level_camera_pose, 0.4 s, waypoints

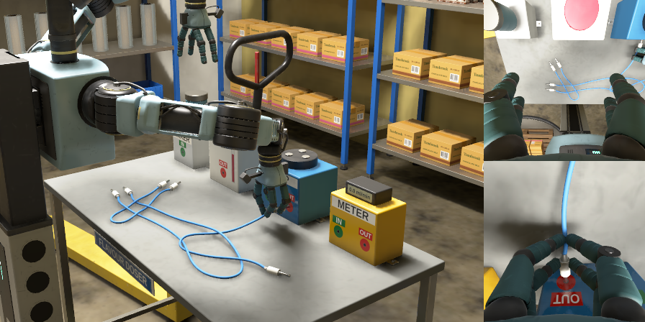R 73 716 1575, 3 100 2, -55 0 83, 0, tips 19 -6 131, 19 9 131, -19 12 130, -19 -12 130. L -132 359 1868, 0 100 0, 58 0 -81, 112, tips 19 66 131, 19 -66 131, -19 -66 131, -19 66 131. Base. Camera 1568, 0 34 94, 100 1 0
R518679644503600502445500583000t500500500i500500500m500500500r500500500 L467590717500600500558500419112t500500500i500500500m500500500r500500500 B500500500

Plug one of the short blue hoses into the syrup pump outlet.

R522679647503600502445500583000t500539464i500450443m500452450r500547451
